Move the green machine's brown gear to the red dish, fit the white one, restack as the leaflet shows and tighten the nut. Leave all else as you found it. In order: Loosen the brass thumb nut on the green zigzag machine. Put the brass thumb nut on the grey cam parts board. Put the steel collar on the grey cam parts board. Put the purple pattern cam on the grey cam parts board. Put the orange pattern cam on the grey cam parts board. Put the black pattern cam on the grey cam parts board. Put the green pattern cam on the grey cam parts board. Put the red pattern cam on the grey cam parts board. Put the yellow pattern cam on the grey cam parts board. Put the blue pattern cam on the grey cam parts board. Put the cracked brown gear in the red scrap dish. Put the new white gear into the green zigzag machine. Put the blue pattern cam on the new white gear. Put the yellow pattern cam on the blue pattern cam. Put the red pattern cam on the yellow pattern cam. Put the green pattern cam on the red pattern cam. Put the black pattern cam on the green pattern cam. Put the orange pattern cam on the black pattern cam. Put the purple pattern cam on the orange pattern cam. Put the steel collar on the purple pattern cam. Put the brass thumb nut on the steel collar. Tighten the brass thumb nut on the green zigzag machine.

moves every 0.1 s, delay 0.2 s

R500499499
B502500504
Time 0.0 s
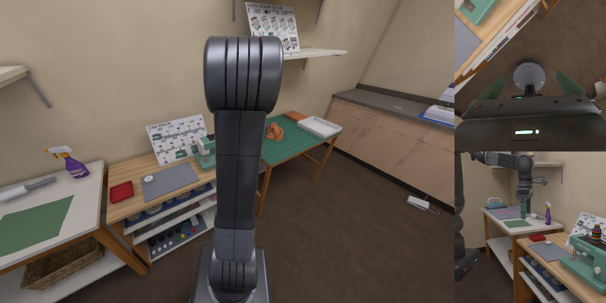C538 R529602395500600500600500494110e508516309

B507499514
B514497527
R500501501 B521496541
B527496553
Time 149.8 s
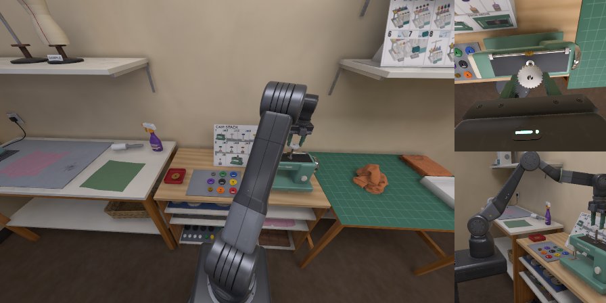C538 R594624417500600500600500496052e539539347

R499529499
R499529499
R499525499
R499517499
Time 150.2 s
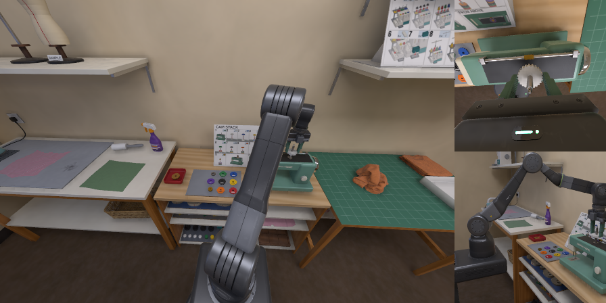C538 R594638417500600500600500496052e541543350

R499508498
hold
hold
R499501499500500500515
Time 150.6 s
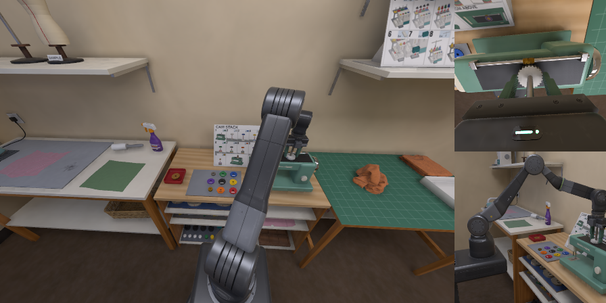C538 R594642417500600500600500496052e542544351

hold
hold
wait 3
R499496499500500500495
R499487499
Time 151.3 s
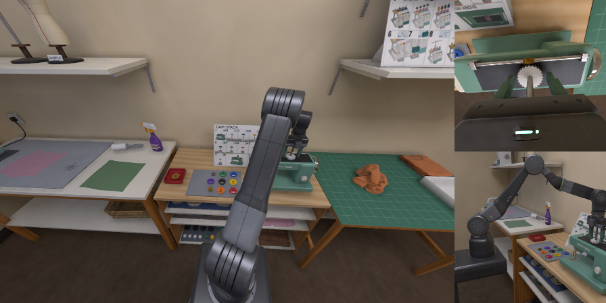C538 R594642417500600500600500496067e542544351

R499474499
R499460499
R499455499
R499458499
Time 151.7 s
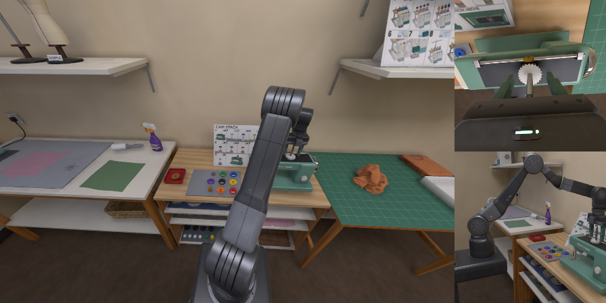C538 R594635417500600500600500496062e540541348

R497467499
R494477500
R487486501
R478494502
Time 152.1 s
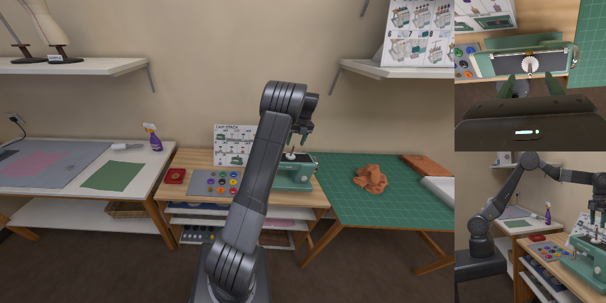C538 R593619417500600500600500496062e538538345

R468499504
R457501506
R449503507
R446505506
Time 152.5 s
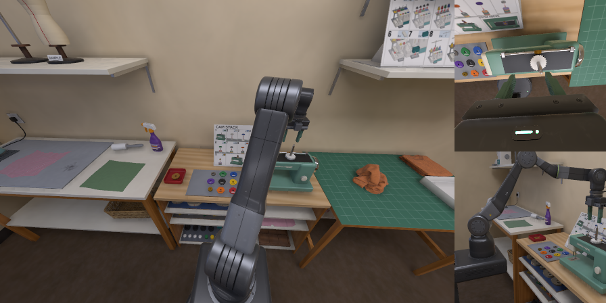C538 R585617418500600500600500496062e534535344

R446506507
R447507507
R447508507
R447508507
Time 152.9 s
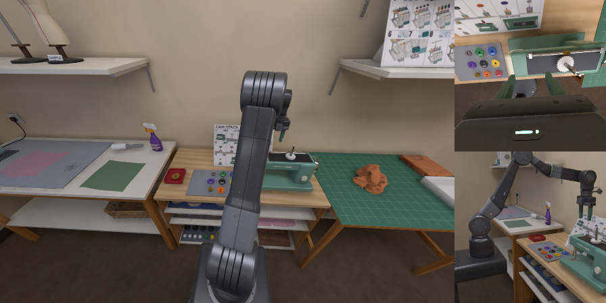C538 R560620422500600500600500496062e521531342

R447508507
R448511507
R451516507
R454524506
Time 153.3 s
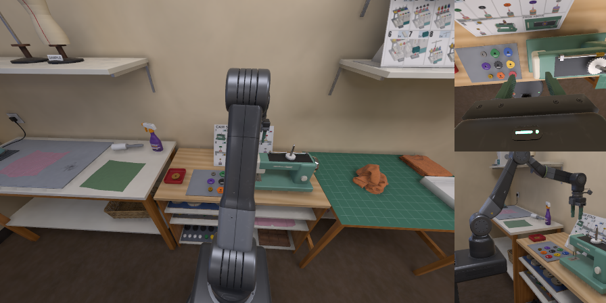C538 R537624425500600500600500496062e512531343

R460532505
R469540504
R478546502
R487550501
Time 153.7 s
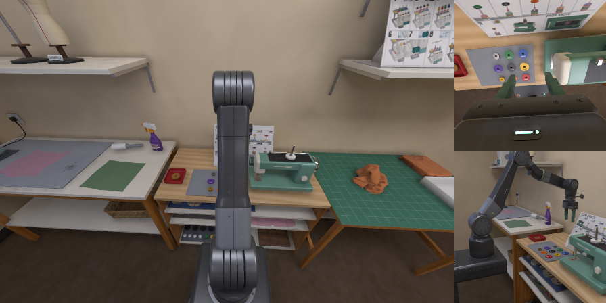C538 R519636428500600500600500496062e505534348

R493552500
R497553499500501500500
R500552499
R501552499
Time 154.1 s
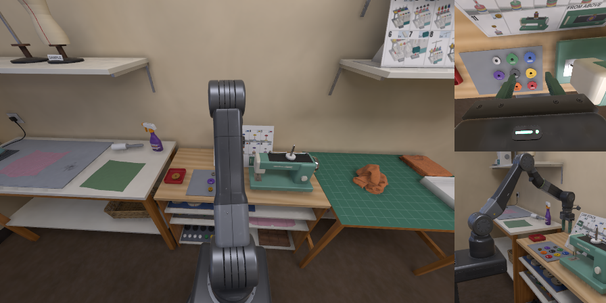C538 R513658429500600500600500496062e502543359

R501549499
R500541499
R500529499
R500517499
